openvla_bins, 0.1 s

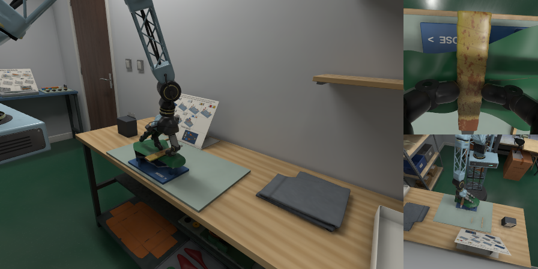R -165 75 910, -14 89 42, -74 -38 55, 26, tips 0 -26 158, 30 126 156, 0 23 160, -30 120 161. Base. Camera 514, 4 -93 -36

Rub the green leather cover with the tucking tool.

135 130 123 128 128 128 17 128 128 128 128 128 128 128 128 128 128 128 128 128 128 128
